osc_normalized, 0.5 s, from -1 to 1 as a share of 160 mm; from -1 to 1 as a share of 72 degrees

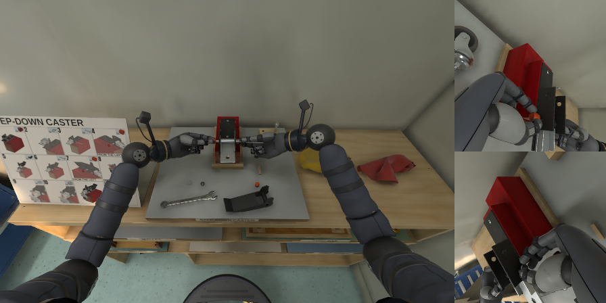R 542 -55 166, 1 100 0, 50 -1 -87, 3, tips 15 37 124, 24 56 125, 7 56 125, -10 40 66, -22 39 60. L 544 52 166, 0 -100 -3, -86 -2 50, 3, tips 16 -33 124, 16 -58 125, 7 -45 63, -10 -43 56, -22 -42 51. Base. Head 0 50. Camera 127 -1 606, 64 0 -77, 0 -100 0

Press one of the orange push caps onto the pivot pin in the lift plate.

[0.000, 0.000, 0.000, 0.000, 0.000, 0.000, 0.90, 0.000, 0.000, 0.000, 0.000, 0.000, 0.000, 0.000, 0.000, 0.000, 0.000, 0.000, 0.000, 0.000, 0.000, 0.000, -0.003, -0.059, -0.001, 0.000, 0.000, 0.000, 1.00, 0.000, 0.000, 0.000, 0.000, 0.000, 0.000, 0.000, 0.000, 0.000, 0.000, 0.000, 0.000, 0.000, 0.000, 0.000, 0.000, 0.000, 0.000, 0.000, 0.000]
